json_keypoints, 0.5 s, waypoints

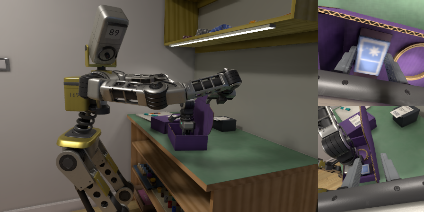R 583 -120 250, -10 84 -53, 99 11 -2, 40. L 475 -36 17, 0 0 -100, -10 100 0, 58. Base. Camera 325 -1144 400, 1 99 -17, 100 0 2
{"right": {"points": [594.7, -221.1, 313.2, 552.9, -123.1, 250.5, 612.4, -116.8, 249.2]}, "left": {"points": [475.2, -36.4, 136.6, 471.6, 2.3, 16.6, 479.3, -74.9, 16.5]}, "base": [0.0, 0.0, 0.000]}

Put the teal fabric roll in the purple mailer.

{"right": {"points": [594.4, -221.4, 313.4, 552.6, -123.3, 250.7, 612.1, -117.0, 249.4]}, "left": {"points": [475.1, -35.7, 155.9, 471.1, 7.6, 36.0, 479.6, -78.6, 35.8]}}
